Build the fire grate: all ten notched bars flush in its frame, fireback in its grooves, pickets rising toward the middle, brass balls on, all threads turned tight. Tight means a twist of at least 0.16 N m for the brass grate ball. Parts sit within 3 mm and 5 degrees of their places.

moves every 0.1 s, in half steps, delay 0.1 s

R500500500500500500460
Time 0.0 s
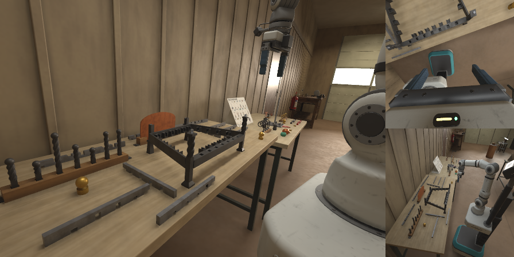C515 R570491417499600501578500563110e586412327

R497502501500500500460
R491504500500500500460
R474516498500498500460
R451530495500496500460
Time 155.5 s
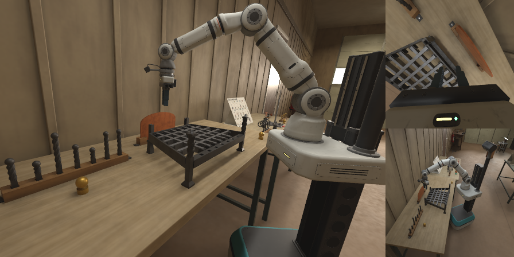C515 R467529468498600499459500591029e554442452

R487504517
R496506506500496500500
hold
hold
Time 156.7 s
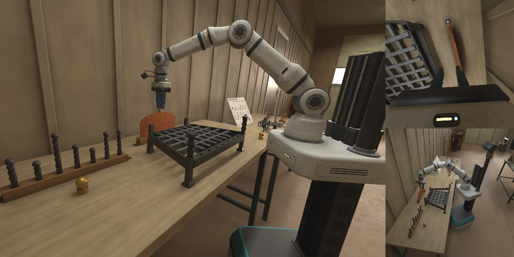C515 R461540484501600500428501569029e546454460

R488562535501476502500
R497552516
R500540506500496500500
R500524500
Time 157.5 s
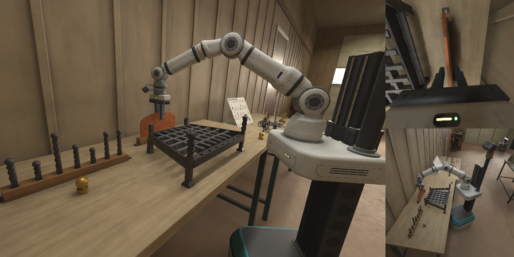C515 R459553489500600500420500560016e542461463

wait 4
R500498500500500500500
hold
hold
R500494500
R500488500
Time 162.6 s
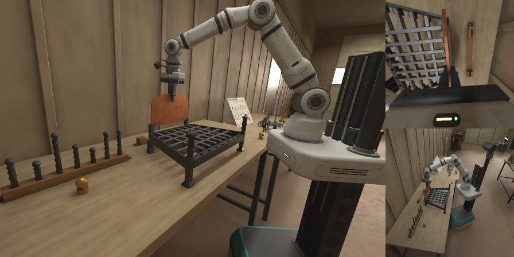C515 R477526466499600500420500560005e563434450

R504500499
R504502501
R502502499
R502502499
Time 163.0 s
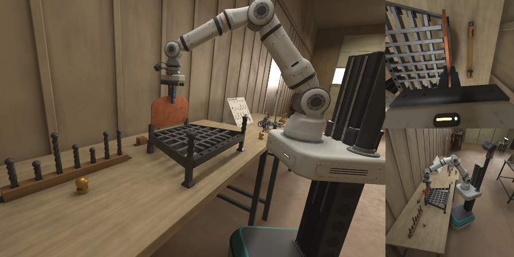C515 R477529466499600500420500560005e563434450

R502500499
R504500501
R502500499
R502500499
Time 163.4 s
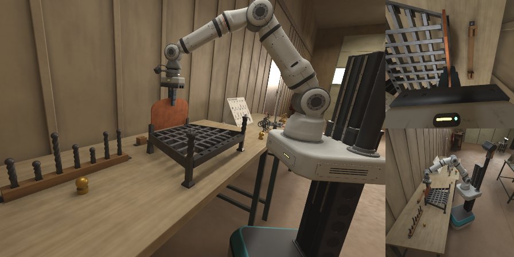C515 R477531466499600500420500560005e562435450

R502500499
R504500499
R504500499
R502500499
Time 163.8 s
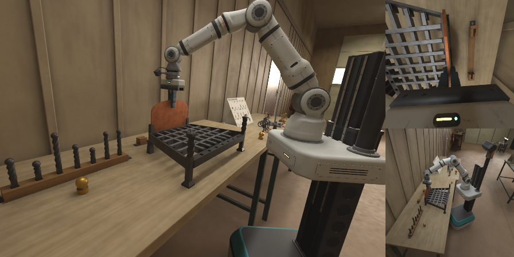C515 R477534466499600500420500560005e561435450

R503502501
R503502501
R504500499
R502500499
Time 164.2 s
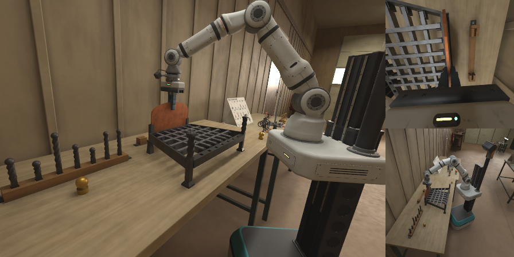C515 R477536466499600500420500560005e560436450

R502500499
R502500499
R502500499
R502498499
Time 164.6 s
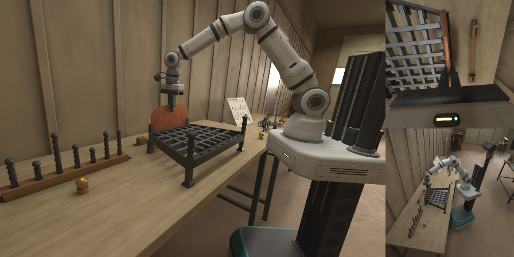C515 R477538466500600500420500560005e559437450

hold
hold
R502490499
hold
hold
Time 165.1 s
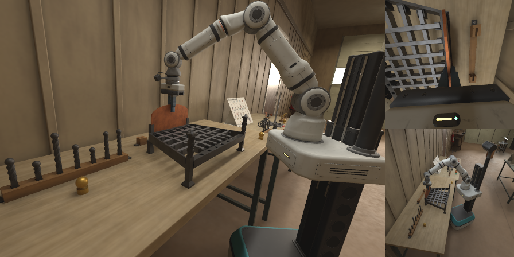C515 R477538466499600500420500560005e559437450

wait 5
R502498499500500500525
hold
hold
hold
hold
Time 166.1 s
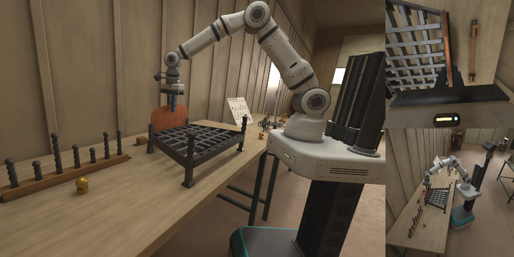C515 R477538466499600500420499560024e559437450

hold
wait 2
R501498502
R503480501
R503454501
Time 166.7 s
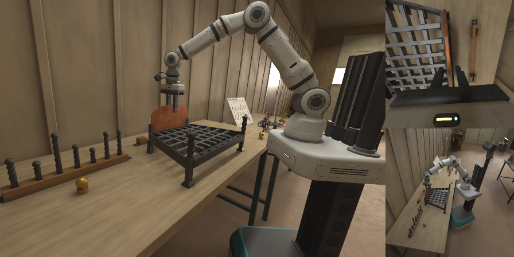C515 R478538466500600500420500560030e560436450

R514436498
R530434495
R557448488
R587468483
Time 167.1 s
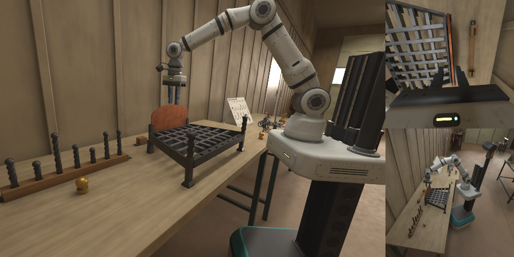C515 R482525465499600500420499560030e569429448

R609488480
R617498479
R619502479
R621504478
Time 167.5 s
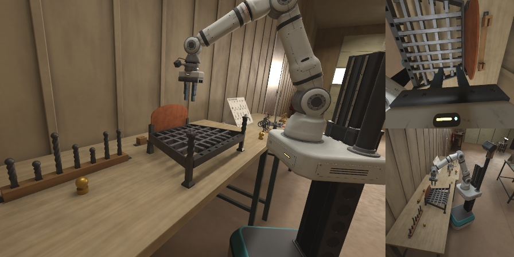C515 R504523461499600500420499560030e588419445

R621504478
R619502479
R607502480
R591502481
